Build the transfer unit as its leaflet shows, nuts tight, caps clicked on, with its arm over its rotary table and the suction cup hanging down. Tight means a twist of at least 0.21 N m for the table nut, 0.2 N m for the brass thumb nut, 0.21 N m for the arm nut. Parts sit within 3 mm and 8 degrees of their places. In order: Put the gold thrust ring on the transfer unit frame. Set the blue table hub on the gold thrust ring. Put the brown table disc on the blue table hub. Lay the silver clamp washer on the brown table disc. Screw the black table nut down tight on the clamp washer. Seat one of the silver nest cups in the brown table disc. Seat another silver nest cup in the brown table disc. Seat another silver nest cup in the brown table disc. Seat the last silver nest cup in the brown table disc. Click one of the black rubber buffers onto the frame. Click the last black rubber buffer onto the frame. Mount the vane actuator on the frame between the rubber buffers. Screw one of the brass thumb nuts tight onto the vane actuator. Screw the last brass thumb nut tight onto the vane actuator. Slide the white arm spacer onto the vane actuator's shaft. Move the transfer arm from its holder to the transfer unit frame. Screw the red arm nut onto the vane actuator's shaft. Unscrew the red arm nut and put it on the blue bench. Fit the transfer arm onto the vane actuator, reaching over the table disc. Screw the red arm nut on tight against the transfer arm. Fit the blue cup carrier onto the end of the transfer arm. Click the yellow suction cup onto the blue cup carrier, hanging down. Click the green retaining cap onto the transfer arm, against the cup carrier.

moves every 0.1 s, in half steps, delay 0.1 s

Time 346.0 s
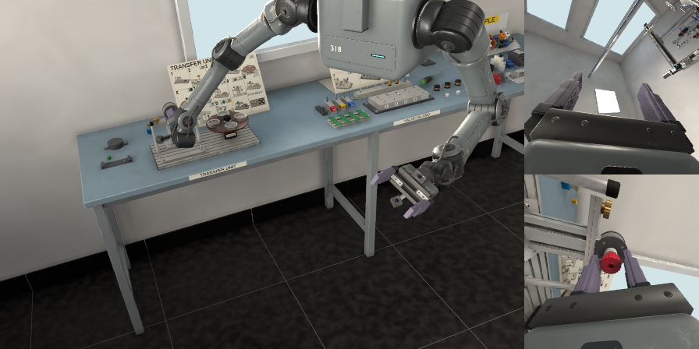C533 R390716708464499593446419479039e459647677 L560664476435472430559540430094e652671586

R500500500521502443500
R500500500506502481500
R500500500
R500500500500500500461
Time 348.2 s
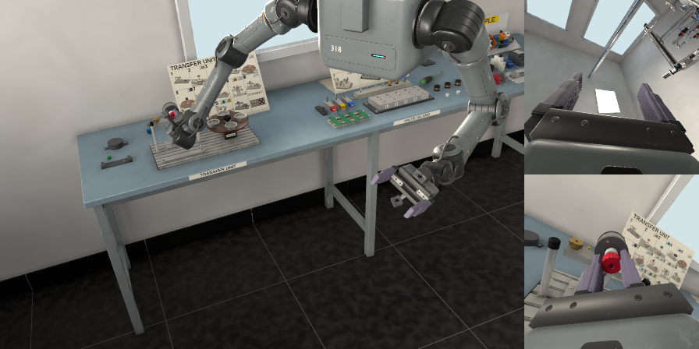C533 R390716708465501594583455532030e462646681 L560664477435472430559540430094e652671586

R499500498463500601500e502514486
R499500498463500601500
R497500499463500601500
R497500499463500601500
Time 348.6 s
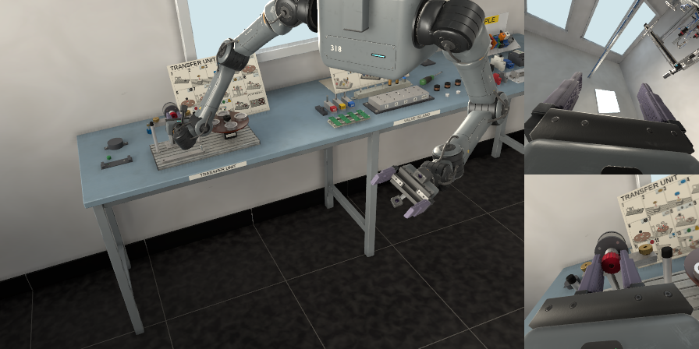C533 R390716708465500593588535533030e462649678 L560664476435472430559540430094e652671586

R497500499463500601500
R497500499462500604500
R497498499461500602500
R497498499463500601500
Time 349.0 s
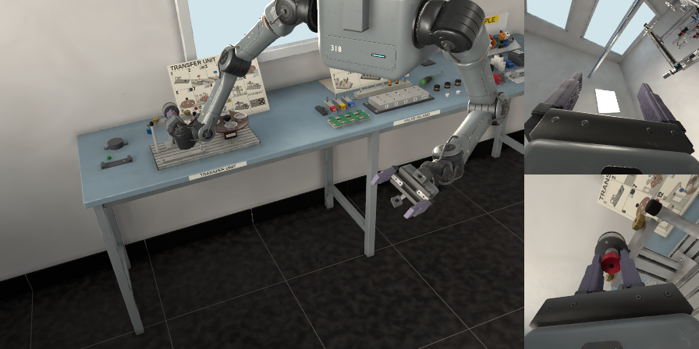C533 R390716708464500593535593513030e464654674 L560664476435472430559540430094e652671586

R497498499463500601500
R497498499461500602500
R497498499463500601500
R497498499463500601500
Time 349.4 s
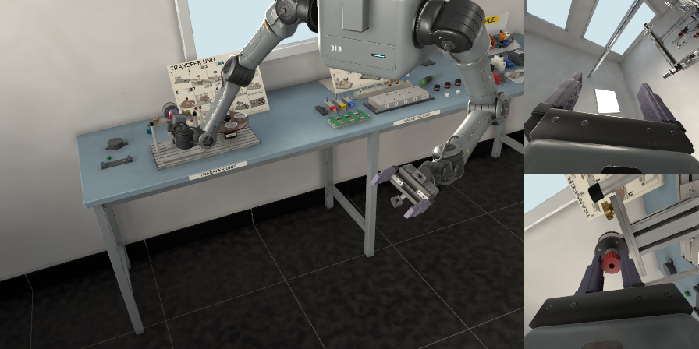C533 R390716708465500594460590485030e467661667 L560664476435472430559540430094e652671586

R497498499461500602500
R497498499461500602500
R499498498463500601500
R499498498463500601500
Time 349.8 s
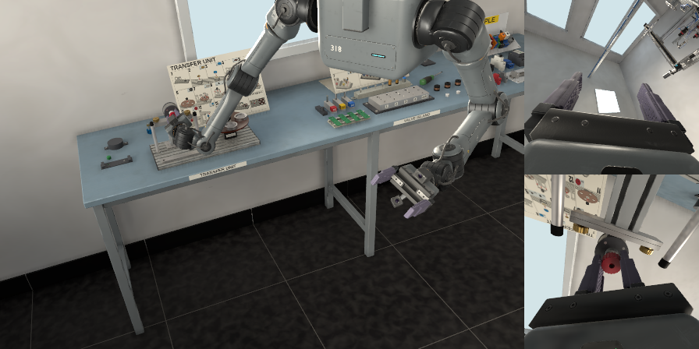C533 R390716708464500593411529466030e470666660 L560664476435472430559540430094e652671586

R499498498463500601500e503510479
R499498498469500589500
R499498498472502574500
R499500498478500558500
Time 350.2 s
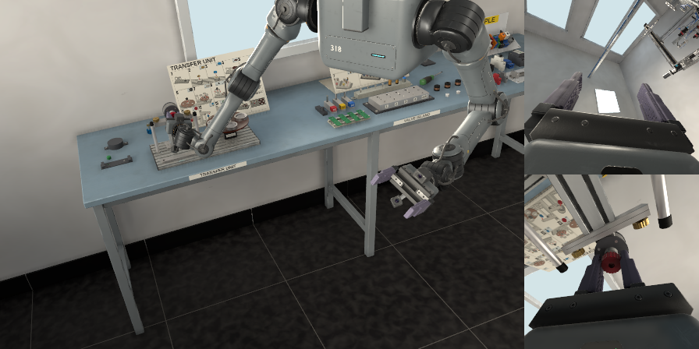C533 R390716708465500594414461468032e470668656 L560664476435472430559540430094e652671586

R499502498485500541500
R497502499491500522500
hold
hold
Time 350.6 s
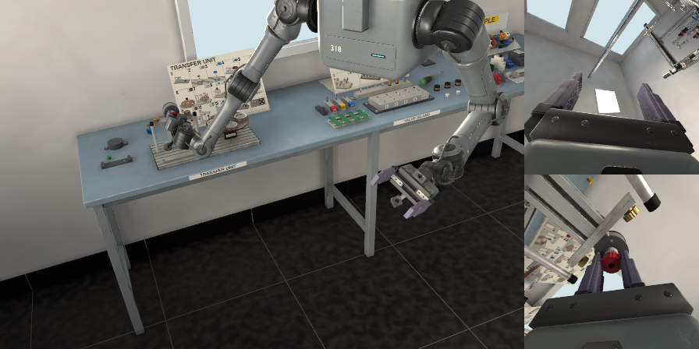C533 R390716708465500594423443471030e470668655 L560664476435472430559540430094e652671586

R499500498492500524500
R499500498484500544500
R499500498487500533500
hold
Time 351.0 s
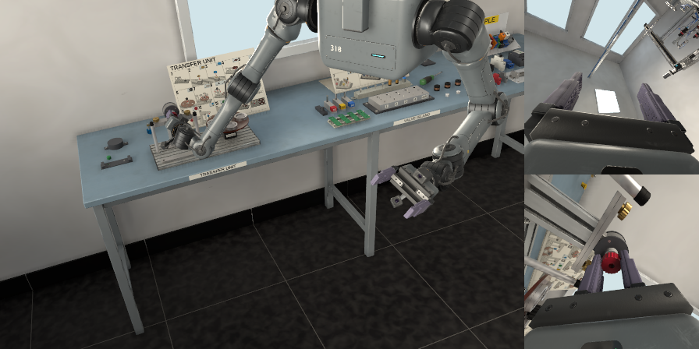C533 R390716708465500594436427476031e470668653 L560664476435472430559540430094e652671586

hold
R499500498499500503510
R499500498499500503508
hold
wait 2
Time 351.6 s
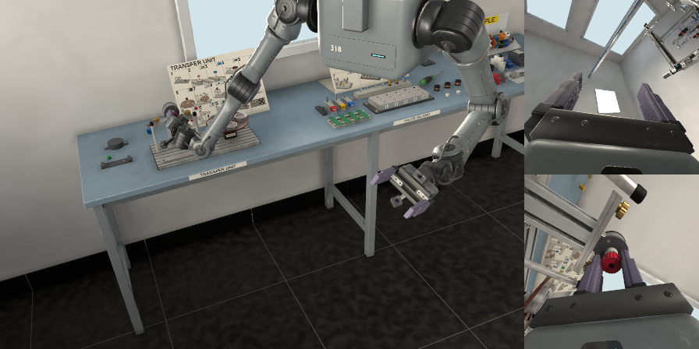C533 R390716708465500594437426476039e470668653 L560664476435472430559540430094e652671586

hold
R500500500502500495500
R500500500514500457500e500498518
R500500500531500418500
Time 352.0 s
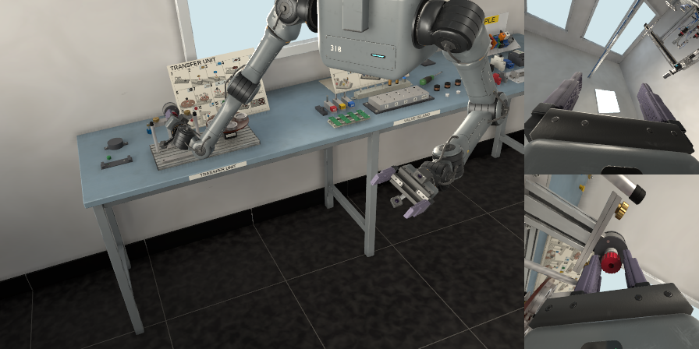C533 R390716708465500594433430475039e470668654 L560664476435472430559540430094e652671586

R499498503538500401500
R498498501537500399500e497490521
R500500500537500399500
R501500502539500398500
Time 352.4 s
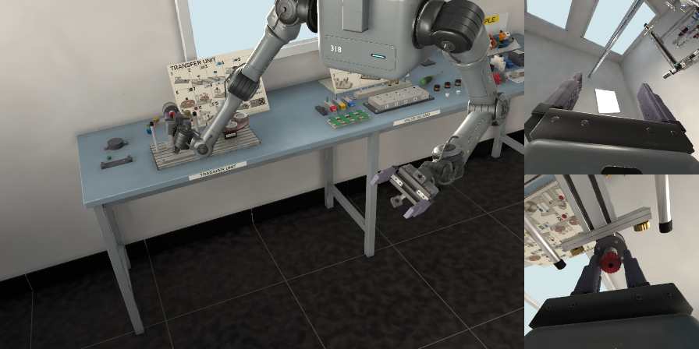C533 R390716708465500594406502465039e470667659 L560664476435472430559540430094e652671586

R500500500539500398500e493486526
R500500500539500398500
R499500503539502398500
R500500500537502399500e487476531
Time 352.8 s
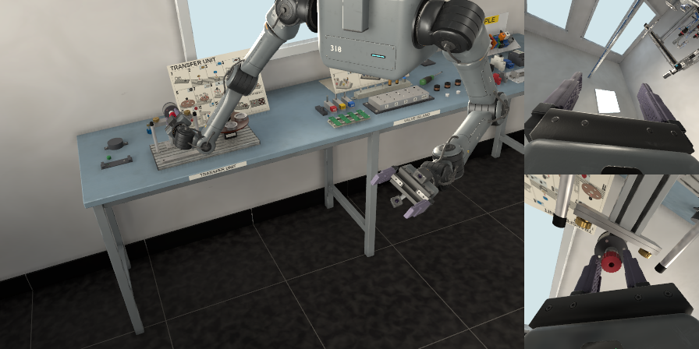C533 R390716708464500593438575477039e468664664 L560664477435472430559540430094e652671586

R499498498537500399500
R499498503539500398500
R499500503539502398500
R500500500537502399500
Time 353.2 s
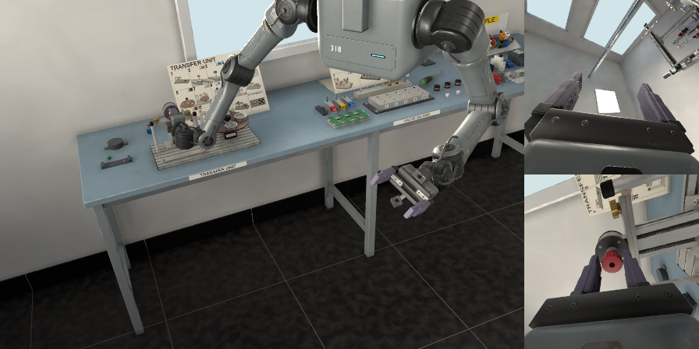C533 R390716708464499593510599505039e465657671 L560664477435472430559540430094e652671586

R500500500537500399500
R500500500537500399500
R500500500537502399500
R499500498533502405500
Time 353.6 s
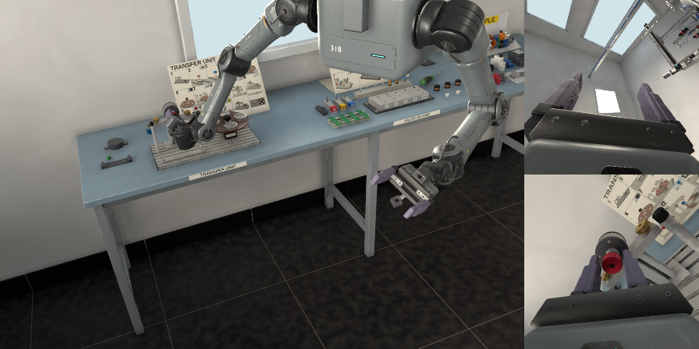C533 R390716708465499594576559529039e462651677 L560664476435472430559540430094e652671586

R498500501520500441500
R500500500506500481500
hold
hold
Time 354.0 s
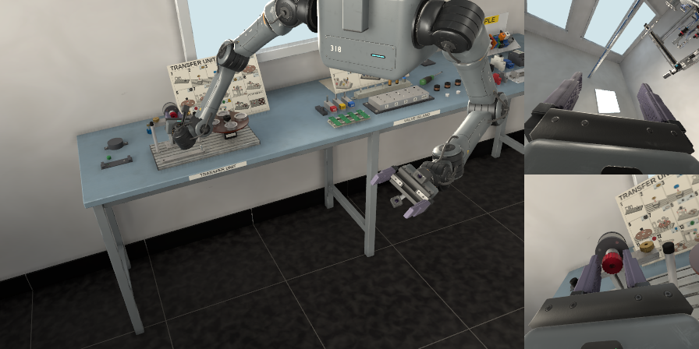C533 R390716708465500594591524534039e462649679 L560664476435472430559540430094e652671586

R498500501485500541500
R498500501469500582500
R502502499464500598500
R502502499464500598500
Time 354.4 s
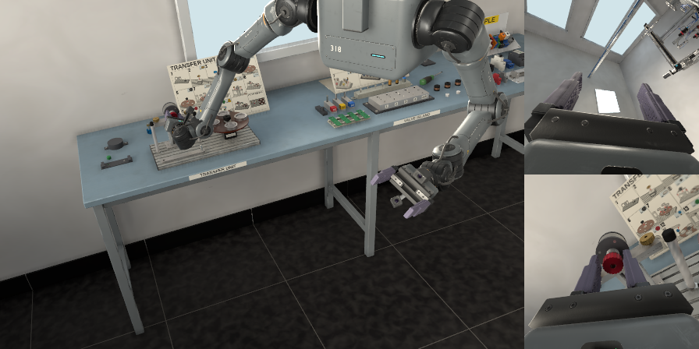C533 R390716708465500594573562527039e463652676 L560664476435472430559540430094e652671586

R500500500464498598500
R500500500464498598500
R500500500464500598500
R499500498464500598500
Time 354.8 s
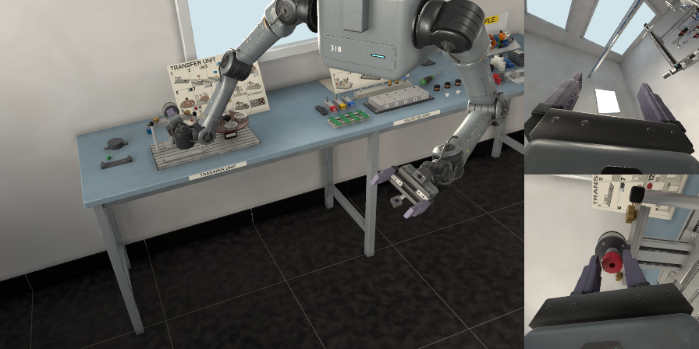C533 R390716708465500594509600503039e465658670 L560664476435472430559540430094e652671586

R502500499464500598500
R502500499463500597500
R500500500465500596500
R500500500466500597500
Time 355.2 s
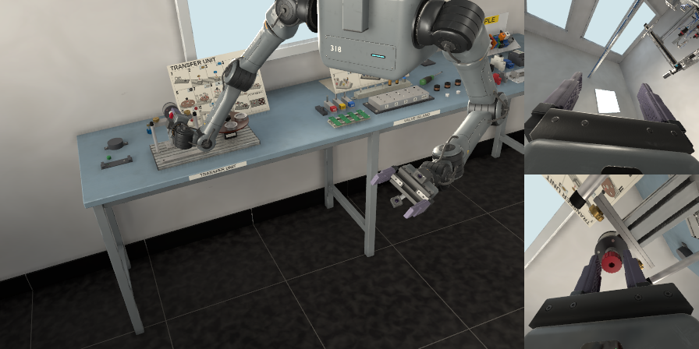C533 R390716708465501594439576477039e468664663 L560664476435472430559540430094e652671586

R500500500464500598500
R500500500464498598500
R500500500464498598500
R502500499464500598500e504508485
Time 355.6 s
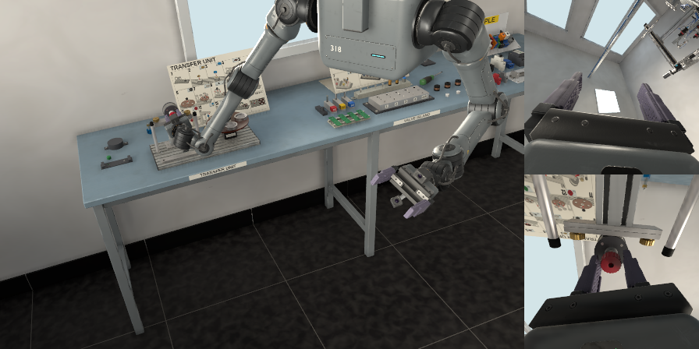C533 R390716708465500594407506465039e470667657 L560664476435472430559540430094e652671586

R499500498464500598500
R498500501464500598500
R500502500463500597500
R502500499467498590500
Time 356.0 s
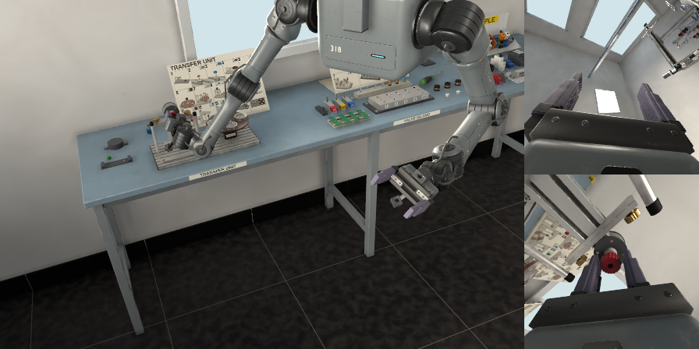C533 R390716708465500594431433474039e470669654 L560664476435472430559540430094e652671586

R502500499479500557500
R500500500
R497500499499500503500
R500500500500500500461
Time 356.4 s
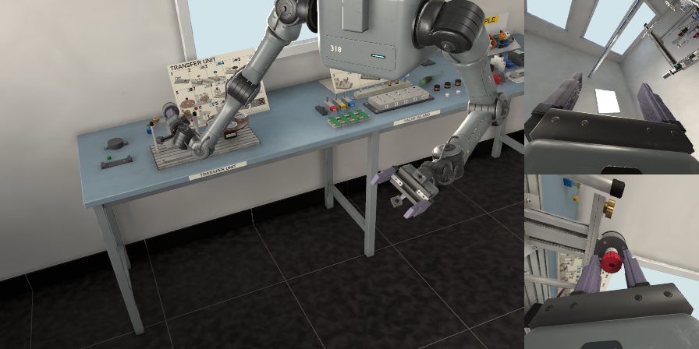C533 R390716708465500594458411484039e470669652 L560664476435472430559540430094e652671586

hold
hold
hold
hold
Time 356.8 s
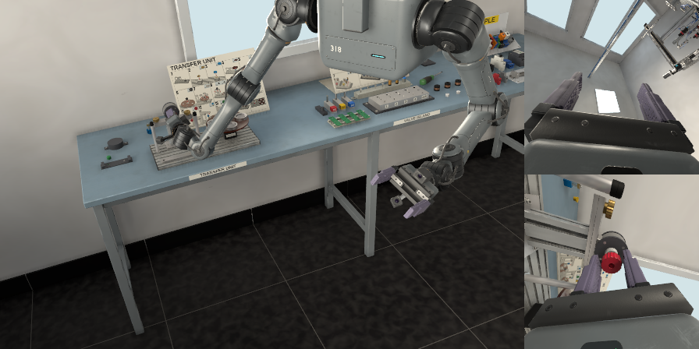C533 R390716708465500594458411485031e470669652 L560664476435472430559540430094e652671586

hold
R500498500501500497500
R500498500506500486500
R498498501512500470500
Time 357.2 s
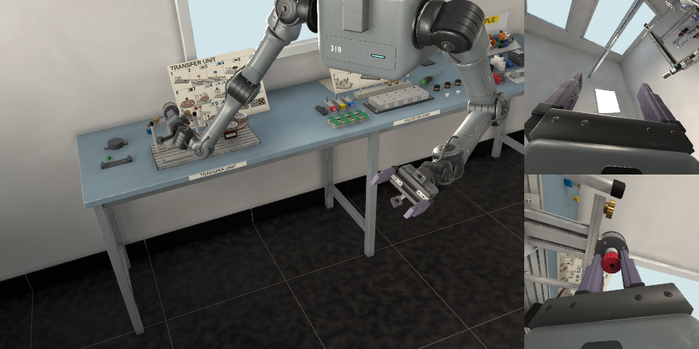C533 R390716708465500594454413483030e470669652 L560664476435472430559540430094e652671586

R498498501518500451500e501496515
R498498501525500434500
R498498501531500418500
R498498501534500407500
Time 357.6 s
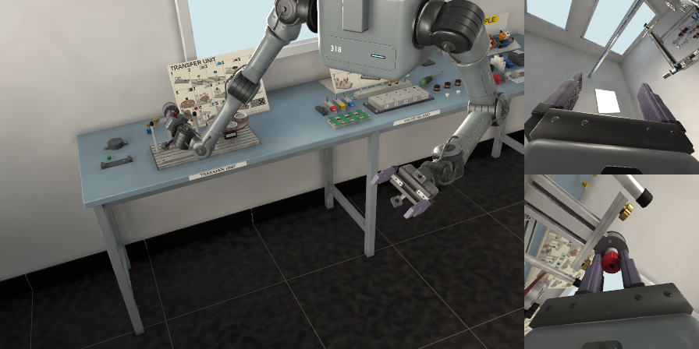C533 R390716708465500594420447470030e470668655 L560664476435472430559540430094e652671586

R498498501536500402500e498490523
R498498501536500402500
R498498501536500402500
R498498501536500402500
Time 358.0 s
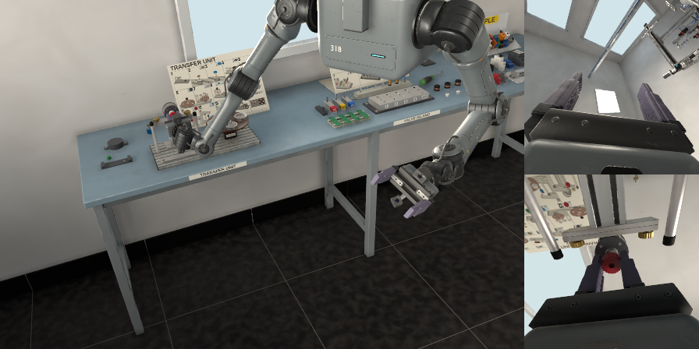C533 R390716708465500594409524466030e470667659 L560664476435472430559540430094e652671586

R498498501537500403500e492486524
R497498499537500403500
R497498499536500402500
R497498499536500402500
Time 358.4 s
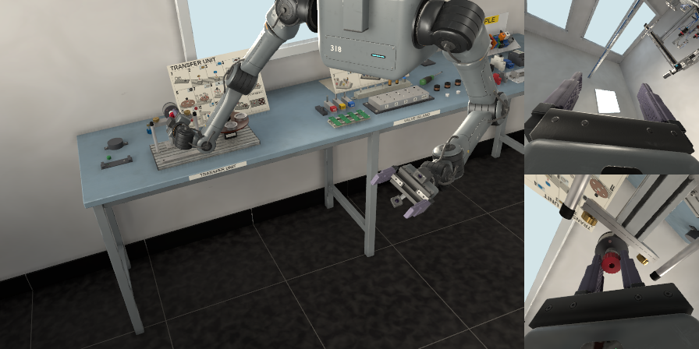C533 R390716708465500594452586482030e468663664 L560664476435472430559540430094e652671586

R497498499536500402500e486472534
R497498499536500402500
R497498499536500402500
R497498499536500402500
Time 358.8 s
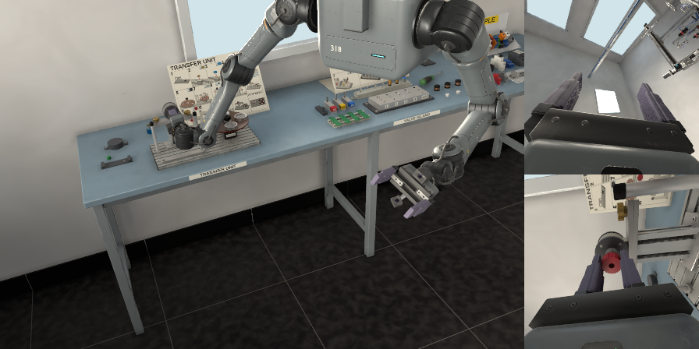C533 R390716708465500594525596509030e465657671 L560664476435472430559540430094e652671586

R497500499536500402500
R497500499537500403500
R497500499536500402500
R497500499536500402500
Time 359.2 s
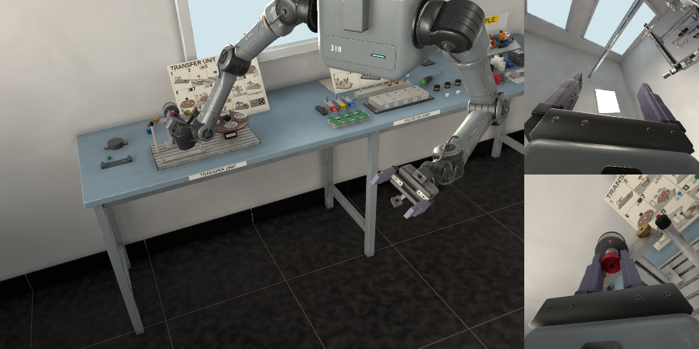C533 R390716708465500594582548531030e463651677 L560664476435472430559540430094e652671586

R497500499536500402500
R498500501536502402500
R498500501536502402500
R498500501537500403500
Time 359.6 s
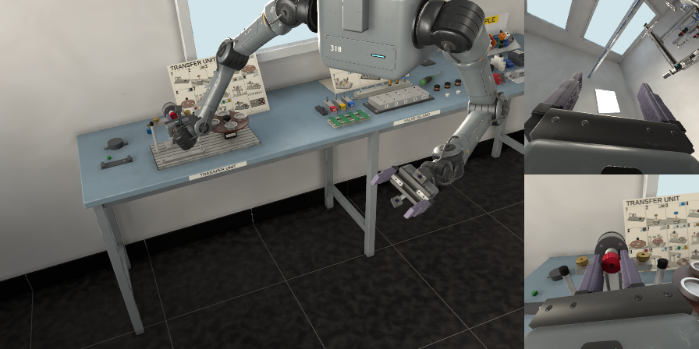C533 R390716708465500594590471534030e462647680 L560664476435472430559540430094e652671586

R498500501537500403500
R498500501536502402500
R498500501536502402500
R498500501537500403500
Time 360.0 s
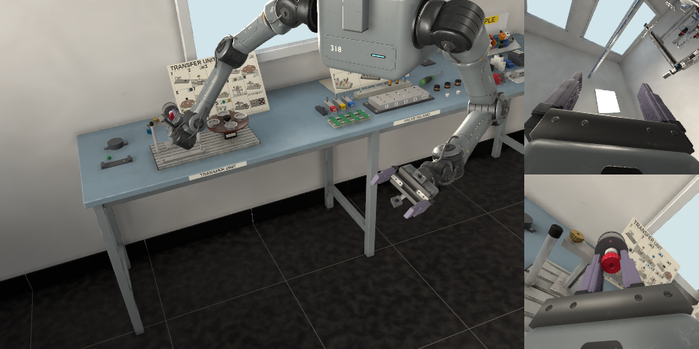C533 R390716708465500594543411516030e461646681 L560664476435472430559540430094e652671586

R498500501537500403500
R498500501536502402500
R498500501536502402500
R498500501536500402500e496502491
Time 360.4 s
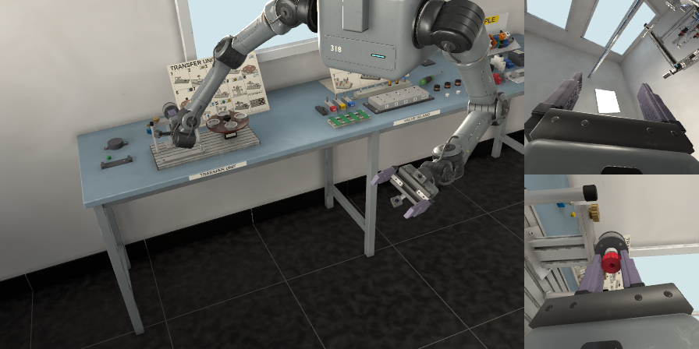C533 R390716708465500594471405489030e460646679 L560664476435472430559540430094e652671586

R498498501536500402500
R498498501533502410510
R498498501521502443509
hold
